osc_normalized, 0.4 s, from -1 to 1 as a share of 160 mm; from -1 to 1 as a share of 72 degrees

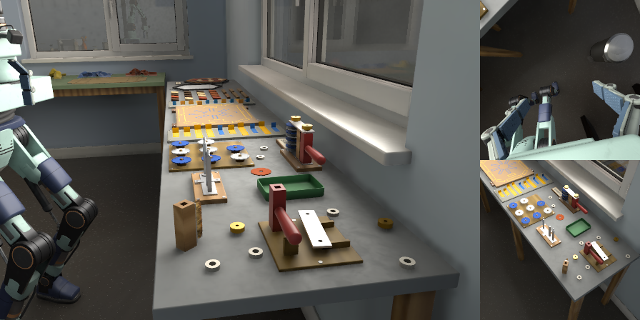R 338 -317 198, 0 0 -100, 0 -100 0, 138. Base. Camera 1067 -1092 384, -20 92 -33, 98 21 -1

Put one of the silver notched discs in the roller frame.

[0.000, 0.000, 0.000, 0.000, 0.000, 0.000, -1.00, 0.381, -0.427, 0.058]
